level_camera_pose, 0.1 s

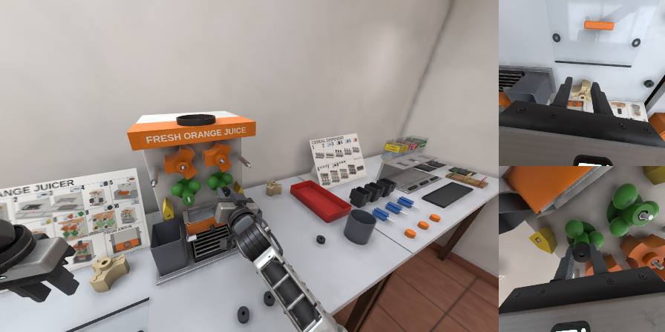R -77 302 448, -42 0 91, -86 -32 -40, 29. L -368 349 187, -2 99 15, -97 2 -24, 36. Base. Camera 542, 0 42 91, 100 0 0
R481576362458500591414468460029 L408587297498599515403502476036 B500500500

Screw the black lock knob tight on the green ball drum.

R480575361457499590415466459000
